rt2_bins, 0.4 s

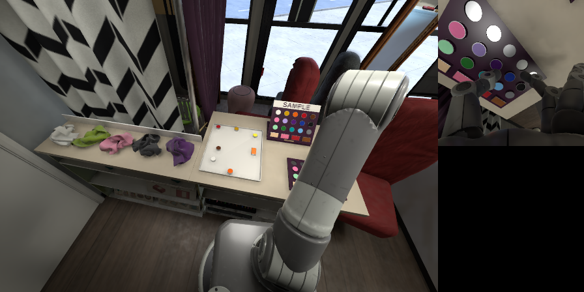R 501 -337 66, 4 -4 -100, 63 -78 6, 39, tips 0 -33 176, 30 122 159, 0 30 178, -30 116 164. Base. Camera 15 164 771, 62 6 -78, 10 -99 0

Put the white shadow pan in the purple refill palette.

0 130 207 128 130 128 117 190 128 128 128 128 129 127 128 128 128 128 128 128 128 128 128
